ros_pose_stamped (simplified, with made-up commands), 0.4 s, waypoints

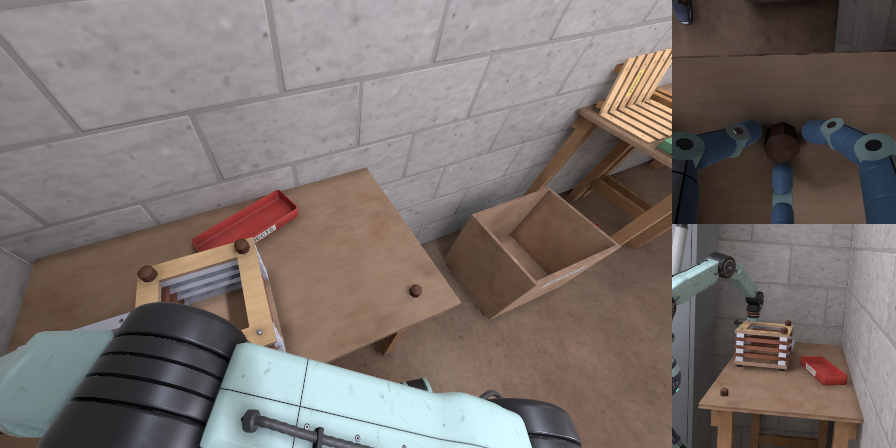R 176 613 22, 1 1 -100, 38 93 1, 38, tips 0 -29 146, 23 12 147, -24 12 146. Base. Head -13 53. Camera 47 194 681, 59 -13 -80, -22 -98 0
pose: {position: {x: 0.1760, y: 0.6127, z: 0.0222}, orientation: {x: 0.193, y: 0.981, z: 0.003, w: 0.003}}
gripper: {position: 0.0385}
thumb: {thumb_x: 0.0000, thumb_y: -0.0290, thumb_z: 0.1464}
index: {index_x: 0.0228, index_y: 0.0123, index_z: 0.1466}
middle: {middle_x: -0.0238, middle_y: 0.0122, middle_z: 0.1462}
base: {forward: 0.0000, left: 0.0000, turn_left: 0.000}
head: {pan: -0.218, tilt: 0.921}

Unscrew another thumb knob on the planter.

pose: {position: {x: 0.1761, y: 0.6120, z: 0.1071}, orientation: {x: 0.362, y: 0.932, z: 0.004, w: 0.002}}
gripper: {position: 0.0434}
thumb: {thumb_x: 0.0000, thumb_y: -0.0296, thumb_z: 0.1463}
index: {index_x: 0.0263, index_y: 0.0151, index_z: 0.1466}
middle: {middle_x: -0.0264, middle_y: 0.0141, middle_z: 0.1463}
base: {forward: -0.0001, left: -0.0001, turn_left: 0.000}
